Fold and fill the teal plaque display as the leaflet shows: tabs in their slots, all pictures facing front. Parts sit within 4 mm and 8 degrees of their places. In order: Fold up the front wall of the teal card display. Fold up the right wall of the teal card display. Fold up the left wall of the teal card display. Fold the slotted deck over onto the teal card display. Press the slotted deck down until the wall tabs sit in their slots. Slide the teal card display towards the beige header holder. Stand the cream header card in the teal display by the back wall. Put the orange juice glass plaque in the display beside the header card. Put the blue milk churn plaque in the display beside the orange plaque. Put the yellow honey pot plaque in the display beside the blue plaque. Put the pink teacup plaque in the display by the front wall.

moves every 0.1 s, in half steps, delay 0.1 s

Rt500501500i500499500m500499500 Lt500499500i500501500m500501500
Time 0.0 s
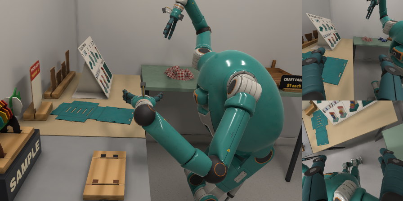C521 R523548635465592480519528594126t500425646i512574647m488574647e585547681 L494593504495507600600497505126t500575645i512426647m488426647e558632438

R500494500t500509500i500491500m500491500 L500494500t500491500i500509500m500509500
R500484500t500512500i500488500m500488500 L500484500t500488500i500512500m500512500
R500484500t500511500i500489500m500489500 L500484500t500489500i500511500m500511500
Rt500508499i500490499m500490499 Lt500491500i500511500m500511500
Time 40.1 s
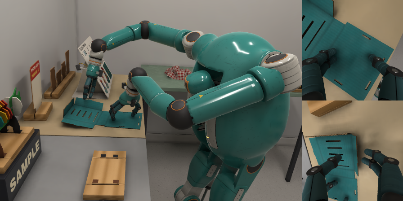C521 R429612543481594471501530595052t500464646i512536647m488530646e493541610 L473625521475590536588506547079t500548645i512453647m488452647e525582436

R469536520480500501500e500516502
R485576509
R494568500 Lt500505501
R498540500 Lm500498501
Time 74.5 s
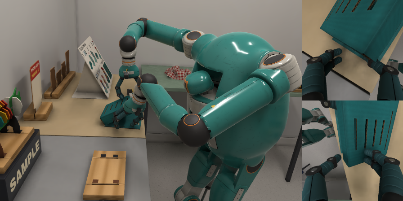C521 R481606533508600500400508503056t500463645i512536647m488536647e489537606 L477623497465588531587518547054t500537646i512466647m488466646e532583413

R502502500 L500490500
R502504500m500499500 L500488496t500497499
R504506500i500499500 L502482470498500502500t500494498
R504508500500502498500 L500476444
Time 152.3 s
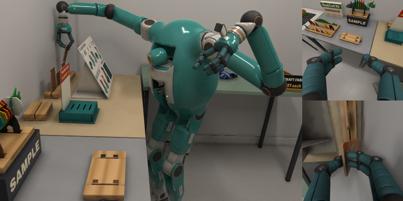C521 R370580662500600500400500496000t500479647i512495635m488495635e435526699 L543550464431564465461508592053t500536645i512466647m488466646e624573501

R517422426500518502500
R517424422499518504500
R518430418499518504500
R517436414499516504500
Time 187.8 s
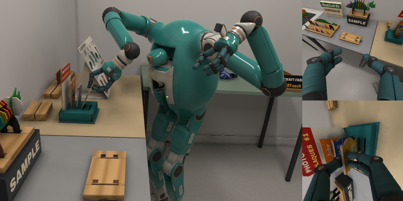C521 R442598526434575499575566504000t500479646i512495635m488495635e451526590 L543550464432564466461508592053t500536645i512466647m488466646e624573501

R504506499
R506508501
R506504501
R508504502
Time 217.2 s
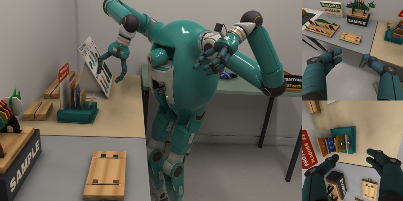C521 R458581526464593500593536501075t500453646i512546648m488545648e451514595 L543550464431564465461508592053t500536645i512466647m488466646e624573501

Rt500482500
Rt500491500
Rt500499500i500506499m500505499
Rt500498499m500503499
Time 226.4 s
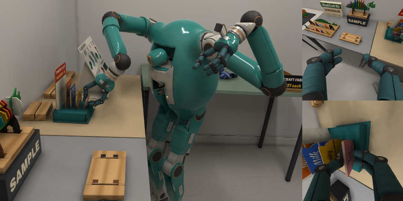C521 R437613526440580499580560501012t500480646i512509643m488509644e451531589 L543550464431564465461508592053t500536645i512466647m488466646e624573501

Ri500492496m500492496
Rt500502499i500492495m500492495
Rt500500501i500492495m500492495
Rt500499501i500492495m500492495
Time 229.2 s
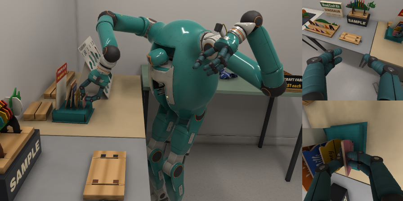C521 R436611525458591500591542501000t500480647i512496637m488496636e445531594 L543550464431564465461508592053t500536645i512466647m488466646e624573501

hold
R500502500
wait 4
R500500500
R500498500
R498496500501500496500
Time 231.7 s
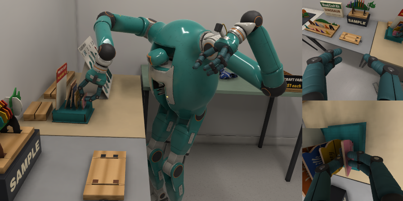C521 R435611525464593500593536501000t500480647i512496637m488496636e443532595 L543550464431564465461508592053t500536645i512466647m488466646e624573501

Ri500492495
Rt500495498i500494495m500494495
Rt500498499i500497498m500497497
Rt500502499i500501500m500500499
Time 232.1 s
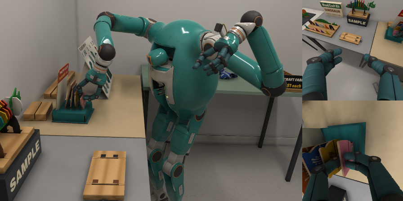C521 R435611525464593500593536501001t500472646i512489632m488489632e443532595 L543550464431564465461508592053t500536645i512466647m488466646e624573501

Rt500505501i500506504m500506504
Rt500506501i500507505m500505504
Rt500509500i500504503m500507505
Rt500512497i500500501m500503502
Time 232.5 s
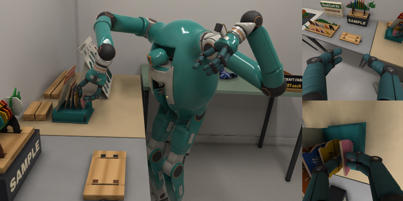C521 R435611525464593500593536501001t500475646i512494635m488493634e443532595 L543550464431564465461508592053t500536645i512466647m488466646e624573501

Rt500509497i500499499m500501501
Rt500506498i500497498m500498499
Rt500503498i500504503m500504503
Rt500500499i500508505m500508505
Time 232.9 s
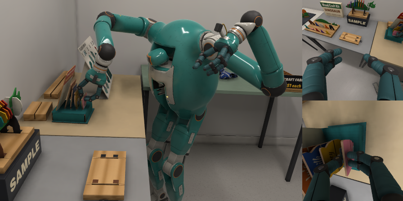C521 R435611525464593500593536501000t500479646i512495636m488496636e443532595 L543550464431564465461508592053t500536645i512466647m488466646e624573501

Rt500493502
Rt500491502i500508504m500508504
R500500500t500494502i500509504m500509504
Rt500501499i500509504m500509504
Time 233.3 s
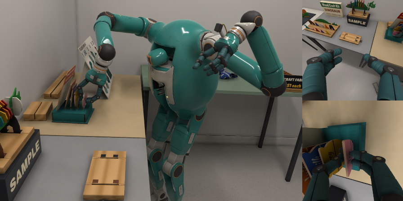C521 R435611525464593500593536501014t500473647i512504641m488504641e443532595 L543550464431564465461508592053t500536645i512466647m488466646e624573501

Rt500505499i500509504m500509504
Ri500509503m500509503
Rt500503499i500508502m500508502
Ri500506501m500506501
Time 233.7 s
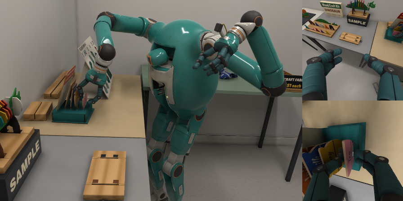C521 R435611525464593500593536501021t500476646i512514645m488515646e443532595 L543550464431564465461508592053t500536645i512466647m488466646e624573501

Ri500504501
hold
hold
R500490500
R500478500
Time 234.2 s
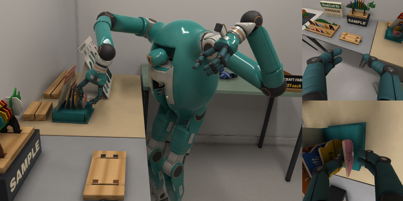C521 R435611525464593500593536501025t500477646i512519646m488519646e443532595 L543550464431564465461508592053t500536645i512466647m488466646e624573501

R500460500
R502446500
R510438500
R518440500500500502500
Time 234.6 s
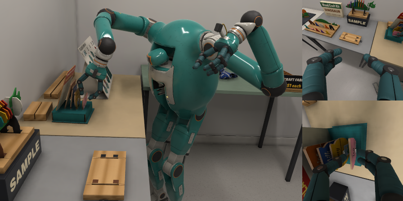C521 R435603525464593500593536501025t500477646i512519647m488519646e443528596 L543550464431564465461508592053t500536645i512466647m488466646e624573501

R524456501499500514500e522460494
R527476499499500524500
R518490500499500518500
hold
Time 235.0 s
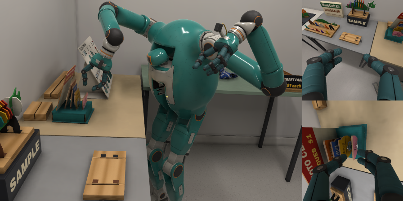C521 R440593525455590499590545501025t500477646i512519647m488519646e447520595 L543550464431564465461508592053t500536645i512466647m488466646e624573501

hold
hold
Rt500497500i500506500m500506500
Rt500488500i500514500m500514500
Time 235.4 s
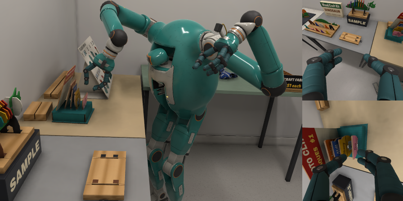C521 R440593526453588499588547501025t500477646i512519647m488519646e448519595 L543550464431564465461508592053t500536645i512466647m488466646e624573501

Rt500482500i500520500m500520500
Rt500475500i500520501m500521501
Rt500476500i500527500m500526501
Rt500471500i500526500m500528500
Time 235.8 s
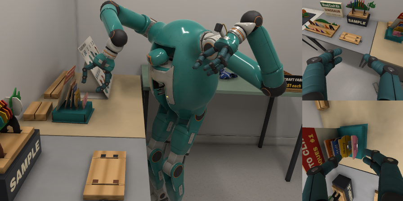C521 R440593526453588499588547501059t500461646i512536647m488536647e448519595 L543550464431564465461508592053t500536645i512466647m488466646e624573501

Rt500471499i500530499m500530499
Rt500482500
Rt500490499m500511499
Ri500505500m500504500
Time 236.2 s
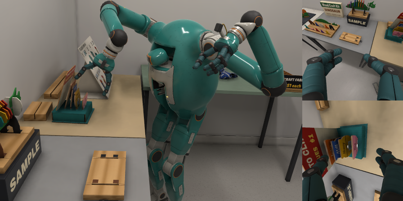C521 R440593526453588499588547501125t500428646i512569647m488570647e448519595 L543550464431564465461508592053t500536645i512466647m488466646e624573501

Ri500502500
Rm500501500
hold
R492500498
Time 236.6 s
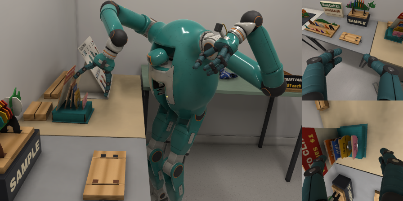C521 R440593526453588499588547501126t500425645i512574647m488574647e448519595 L543550464431564465461508592053t500536645i512466647m488466646e624573501

R486500499
R482500500502500500500
R484500501
R488498500
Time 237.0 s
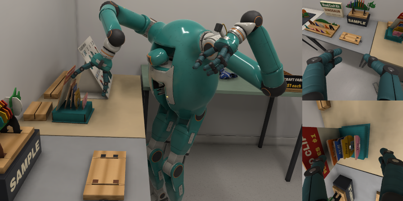C521 R437593525453588499588547501126t500425645i512574647m488574647e447520595 L543550464431564465461508592053t500536645i512466647m488466646e624573501

R490494500
R494490501
R496488499
R496488499
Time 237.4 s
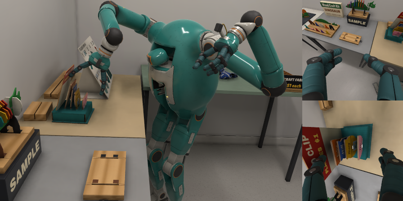C521 R435591525453588500588547501126t500425645i512574647m488574647e447519596 L543550464431564465461508592053t500536645i512466647m488466646e624573501

R494490499
R496494499
hold
hold
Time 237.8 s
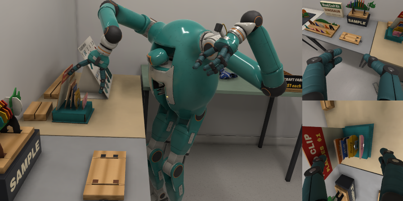C521 R434590525453588500588547501126t500425645i512574647m488574647e447519596 L543550464431564465461508592053t500536645i512466647m488466646e624573501

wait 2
R498498502
R494494501
R490492500
R488492500
R488492500
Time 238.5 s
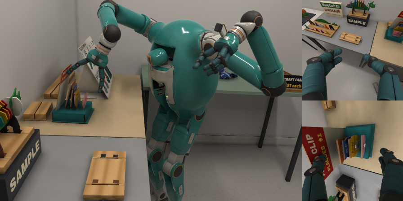C521 R433588525453588499588547501126t500425645i512574647m488574647e446518597 L543550464431564465461508592053t500536645i512466647m488466646e624573501

R487492502
R487492502
R488492500
R488494500
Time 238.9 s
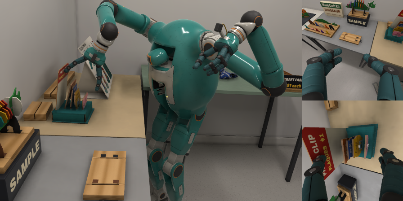C521 R430587525453588499588547501126t500425645i512574647m488574647e445518598 L543550464431564465461508592053t500536645i512466647m488466646e624573501

R488494500
R490496500
R490496500
R490496500
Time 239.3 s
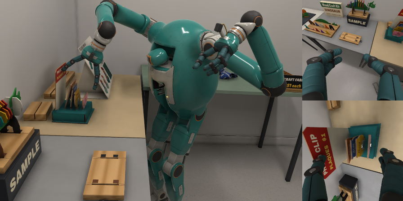C521 R428585525453588499588547501126t500425645i512574647m488574647e445518598 L543550464431564465461508592053t500536645i512466647m488466646e624573501

R492498500
R494498501
R496498499
R496498499
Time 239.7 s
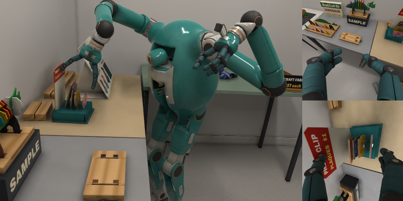C521 R426585525453588499588547501126t500425645i512574647m488574647e445518598 L543550464431564465461508592053t500536645i512466647m488466646e624573501

hold
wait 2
R502500500
R504500501
R508500500
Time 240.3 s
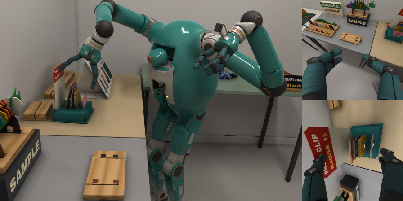C521 R426585525453588499588547501126t500425645i512574647m488574647e445518598 L543550464431564465461508592053t500536645i512466647m488466646e624573501

R512500500
R518502500
R529506499
R541514500
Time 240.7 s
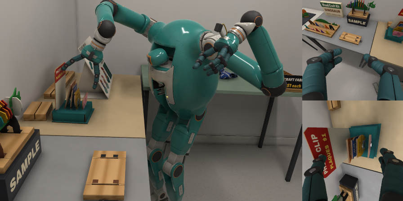C521 R428585525453588499588547501126t500425645i512574647m488574647e445517598 L543550464431564465461508592053t500536645i512466647m488466646e624573501

R551520500
R553524500
R549526499
R535538499
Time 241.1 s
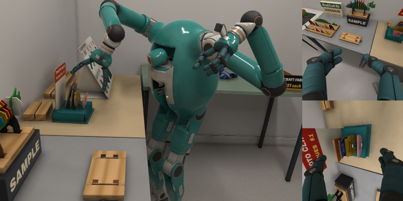C521 R439589526453588499588547501126t500425645i512574647m488574647e448518596 L543550464431564465461508592053t500536645i512466647m488466646e624573501

R520546500
R508532502
R502512500
hold
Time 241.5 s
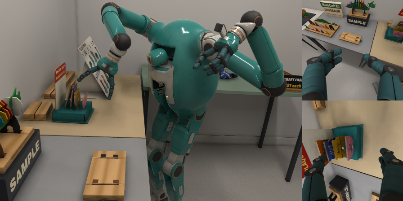C521 R444597526453588500588547501126t500425645i512574647m488574647e449521593 L543550464431564465461508592053t500536645i512466647m488466646e624573501

hold
hold
R496510501
R492518500
R488520500
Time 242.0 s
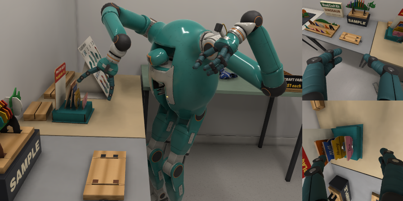C521 R444598526453588500588547501126t500425645i512574647m488574647e449522593 L543550464431564465461508592053t500536645i512466647m488466646e624573501

R488516500
R487510502
R490504500
R492500500
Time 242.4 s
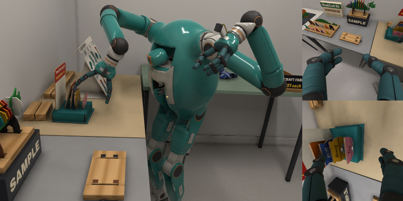C521 R441601526453588500588547501126t500425645i512574647m488574647e448524593 L543550464431564465461508592053t500536645i512466647m488466646e624573501

R492498500
R492496500
R494494499
R494494499
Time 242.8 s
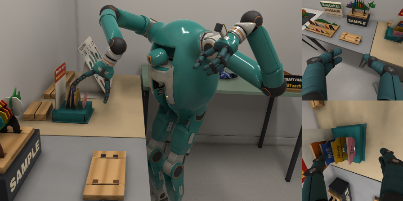C521 R439601526453588500588547501126t500425645i512574647m488574647e447524594 L543550464431564465461508592053t500536645i512466647m488466646e624573501

R494494501
R496496501
hold
hold
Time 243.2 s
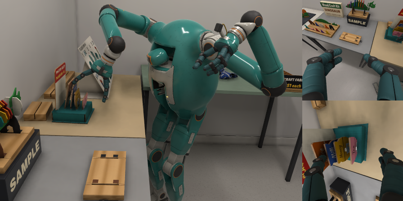C521 R438600526453588500588547501126t500425645i512574647m488574647e447523594 L543550464431564465461508592053t500536645i512466647m488466646e624573501

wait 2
R496496499
R494494499
R492494500
R490496500
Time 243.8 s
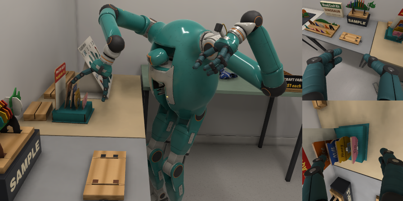C521 R437599526453588499588547501126t500425645i512574647m488574647e447523594 L543550464431564465461508592053t500536645i512466647m488466646e624573501

R488496500
R490496500
R490496500
R490496500
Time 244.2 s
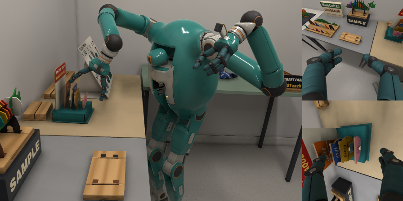C521 R435598526453588500588547501126t500425645i512574647m488574647e446523595 L543550464431564465461508592053t500536645i512466647m488466646e624573501

R492498500
R494500501
R494500501
R494498499
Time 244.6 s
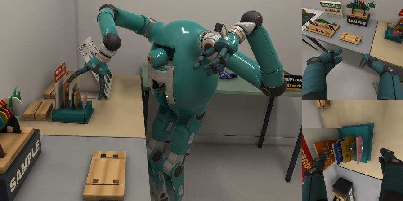C521 R433597526453588500588547501126t500425645i512574647m488574647e445523595 L543550464431564465461508592053t500536645i512466647m488466646e624573501

R496498499
R498500500
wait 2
R502500500
R506500501
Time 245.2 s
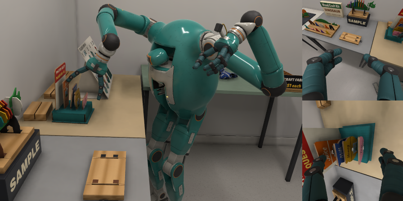C521 R432597525453588499588547501126t500425645i512574647m488574647e445523596 L543550464431564465461508592053t500536645i512466647m488466646e624573501

R512498500
R523500498
R537504499
R547510501
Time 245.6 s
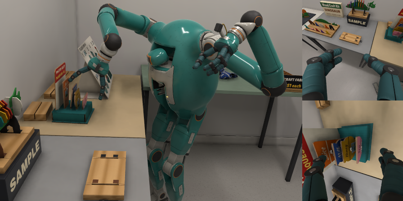C521 R435597525453588499588547501126t500425645i512574647m488574647e446523595 L543550464431564465461508592053t500536645i512466647m488466646e624573501

R541516500
R527524499
R508528500
R498526502
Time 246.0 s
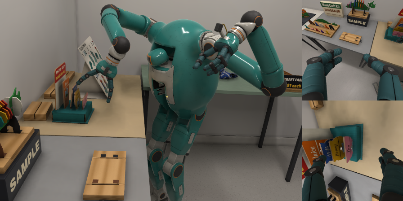C521 R443600526453588500588547501126t500425645i512574647m488574647e448524593 L543550464431564465461508592053t500536645i512466647m488466646e624573501

R494518501
R492510500
R490504500
R490500500
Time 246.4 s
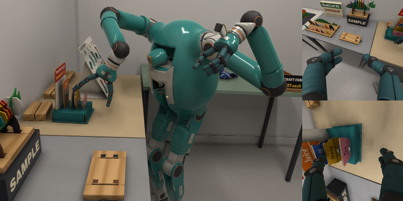C521 R443605526453588500588547501126t500425645i512574647m488574647e448526592 L543550464431564465461508592053t500536645i512466647m488466646e624573501

R492498498
R494496499
R494494501
R494494501
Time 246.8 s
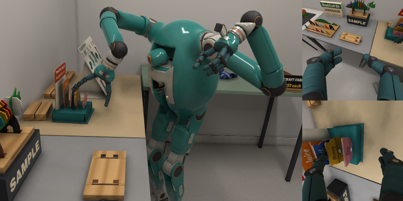C521 R441604525453588500588547501126t500425645i512574647m488574647e447526593 L543550464431564465461508592053t500536645i512466647m488466646e624573501

R494496501
hold
R496498499
R496498499
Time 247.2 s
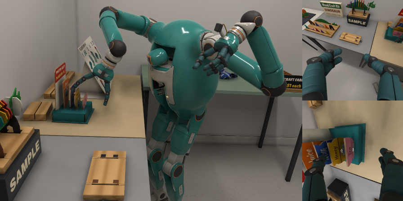C521 R439603526453588500588547501126t500425645i512574647m488574647e447526593 L543550464431564465461508592053t500536645i512466647m488466646e624573501

hold
hold
R502500500
R504500501
R508496500
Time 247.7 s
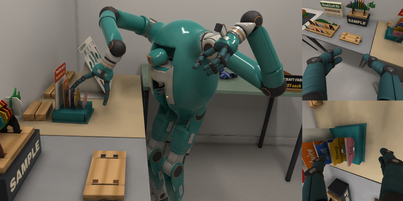C521 R439603526453588500588547501126t500425645i512574647m488574647e447526593 L543550464431564465461508592053t500536645i512466647m488466646e624573501

R512492500
R516488499
R516486499e511484498
R512490500
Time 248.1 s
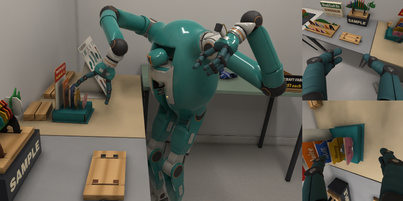C521 R442602526453588499588547501126t500425645i512574647m488574647e448525593 L543550464431564465461508592053t500536645i512466647m488466646e624573501

hold
R500502500500500500500
hold
hold
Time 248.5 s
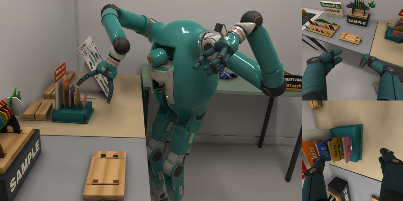C521 R443600526453588499588547501126t500425645i512574647m488574647e449523593 L543550464431564465461508592053t500536645i512466647m488466646e624573501

hold
hold
R498496500500500488500
R496492499499500473500
R494492501499500471500
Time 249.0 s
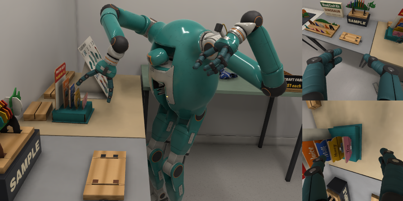C521 R443600525458591499591542501126t500425645i512574647m488574647e448523593 L543550464431564465461508592053t500536645i512466647m488466646e624573501

R494496501501500476500
R494506501501500486500
R494514501
R496512499
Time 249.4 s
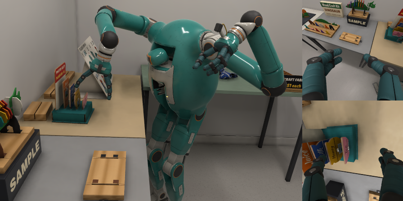C521 R442600526472596500596528501126t500425645i512574647m488574647e443525597 L543550464431564465461508592053t500536645i512466647m488466646e624573501

R498504500
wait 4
R500502500
hold
R500504500
